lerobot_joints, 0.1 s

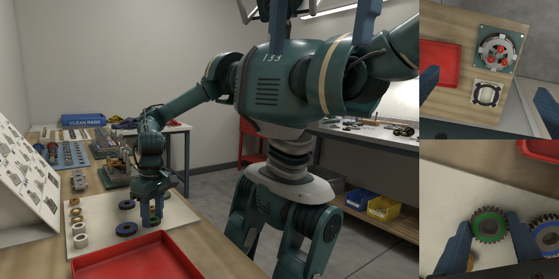R joints 55 29 -81 106 58 -90 134, 378 -77 14, 0 0 -100, 86 51 0, 41. L joints 5 126 29 117 -43 98 -141, 289 300 433, 0 0 -100, 0 100 0, 110. Torso joints 476. Base. Camera 564 515 379, -50 -83 -23, -86 51 3
{"right_j1.pos": 54.8, "right_j2.pos": 28.9, "right_j3.pos": -81.0, "right_j4.pos": 105.8, "right_j5.pos": 58.4, "right_j6.pos": -89.8, "right_j7.pos": 134.0, "right_grip.pos": 37, "left_j1.pos": 4.8, "left_j2.pos": 125.6, "left_j3.pos": 28.9, "left_j4.pos": 117.4, "left_j5.pos": -42.5, "left_j6.pos": 98.4, "left_j7.pos": -140.9, "left_grip.pos": 100, "t1.pos": 476.3, "forward.pos": 0.0, "left.pos": 0.0, "turn_left.pos": 0.0}

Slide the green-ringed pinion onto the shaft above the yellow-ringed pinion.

{"right_j1.pos": 55.2, "right_j2.pos": 29.6, "right_j3.pos": -80.5, "right_j4.pos": 106.8, "right_j5.pos": 59.0, "right_j6.pos": -90.3, "right_j7.pos": 134.0, "right_grip.pos": 28, "left_j1.pos": 4.9, "left_j2.pos": 125.6, "left_j3.pos": 28.9, "left_j4.pos": 117.4, "left_j5.pos": -42.5, "left_j6.pos": 98.4, "left_j7.pos": -140.9, "left_grip.pos": 100, "t1.pos": 476.4, "forward.pos": 0.0, "left.pos": 0.1, "turn_left.pos": 0.0}
